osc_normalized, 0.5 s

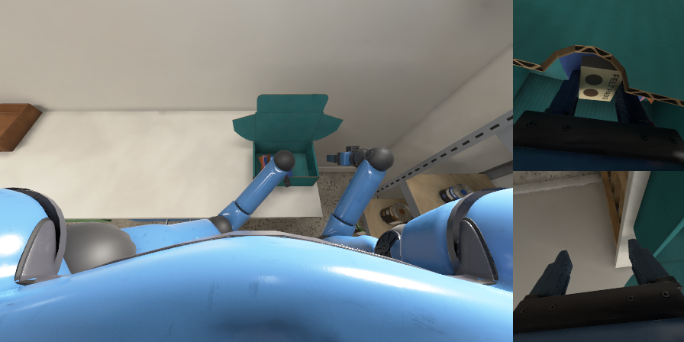R 482 -358 120, 54 5 -84, -9 100 0, 80. L 497 -115 46, 47 -9 -88, 0 99 -10, 50. Base. Head 0 63. Camera 93 0 752, 46 0 -89, 0 -100 0

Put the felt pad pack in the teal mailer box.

[0.000, 0.000, 0.000, 0.000, 0.000, 0.000, -0.71, 0.000, 0.000, -0.006, 0.000, 0.000, 0.000, -0.33, 0.000, 0.000, 0.000, 0.000, 0.000]
